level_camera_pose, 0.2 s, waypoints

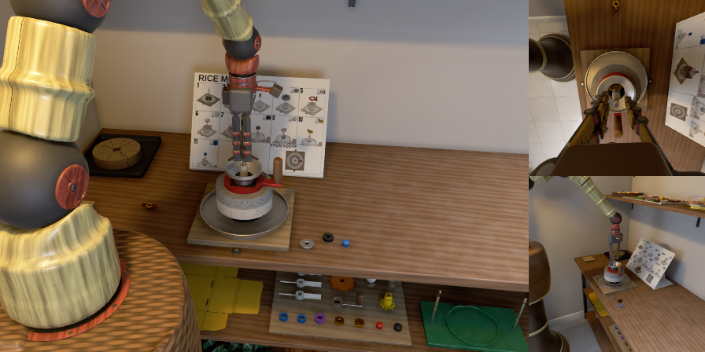R -46 626 1095, 0 100 0, 11 0 99, 32. Base. Camera 840, 1 54 84, 100 -1 0
R489656524500600500511500599032 B500500500

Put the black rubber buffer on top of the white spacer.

R493646522500600500511500599044
